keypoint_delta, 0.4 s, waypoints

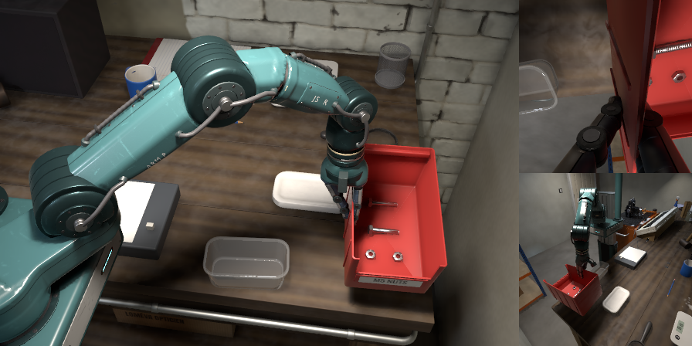R 139 727 599, 4 99 -9, 98 -6 -17, 0, tips 0 10 124, 10 19 132, -10 21 132. Camera 897, -1 72 69, 100 1 0

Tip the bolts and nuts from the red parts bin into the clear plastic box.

R441465463507496565508495569t500541460i500451479m500451480
